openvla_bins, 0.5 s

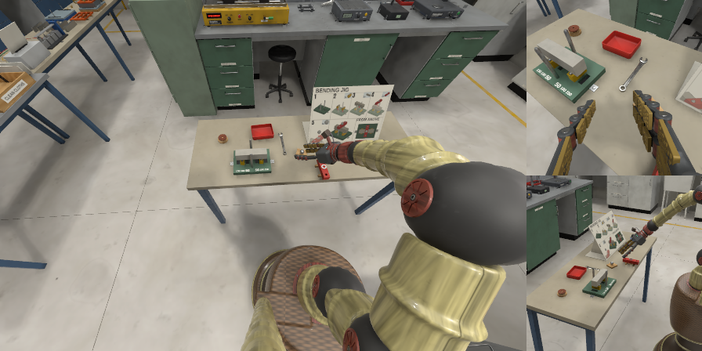R 188 -107 822, -49 -11 86, 74 -57 35, 61. Base. Camera 1557, 0 -52 -86

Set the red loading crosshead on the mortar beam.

184 150 133 136 159 192 117 128 128 128
